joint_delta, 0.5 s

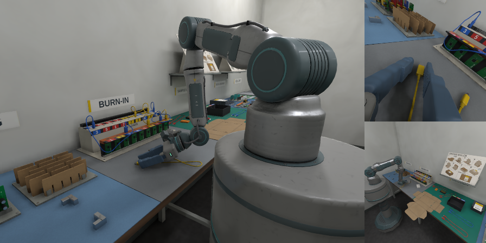R joints 30 67 125 117 72 -16, 519 -44 820, 74 55 -39, 62 -78 8, 28. Torso joints 244. Base. Camera -19 468 1177, 54 -80 -27, -83 -56 0

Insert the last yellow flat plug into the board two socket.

R492497503512499493501 B500500500
